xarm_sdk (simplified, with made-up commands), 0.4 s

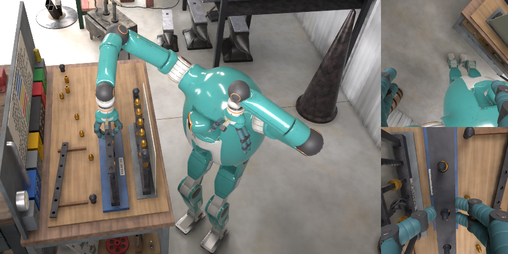R 459 -253 1109, 2 -2 -100, 76 -65 2, 21, tips 0 -18 144, 12 20 146, -12 20 146. L 276 207 1275, 0 0 -100, 0 -100 0, 126, tips 0 75 145, 12 -74 147, -12 -74 147. Base. Camera 1212 689 2446, -55 -39 -73, -63 78 6
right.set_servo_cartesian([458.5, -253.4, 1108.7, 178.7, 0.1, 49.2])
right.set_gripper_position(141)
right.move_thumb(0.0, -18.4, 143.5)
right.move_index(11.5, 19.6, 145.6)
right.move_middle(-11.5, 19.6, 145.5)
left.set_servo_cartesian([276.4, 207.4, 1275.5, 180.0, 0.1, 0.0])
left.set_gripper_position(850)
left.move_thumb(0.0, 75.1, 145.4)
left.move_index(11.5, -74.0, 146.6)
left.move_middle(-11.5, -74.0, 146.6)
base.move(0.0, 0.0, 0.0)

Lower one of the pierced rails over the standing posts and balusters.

right.set_servo_cartesian([458.5, -252.4, 1078.4, 178.6, 0.0, 49.3])
right.set_gripper_position(41)
right.move_thumb(0.0, 20.6, 118.0)
right.move_index(11.5, -14.3, 128.4)
right.move_middle(-11.5, -14.4, 128.3)
left.set_servo_cartesian([275.9, 207.7, 1275.4, 180.0, 0.1, 0.0])
base.move(-0.1, -0.2, 0.0)
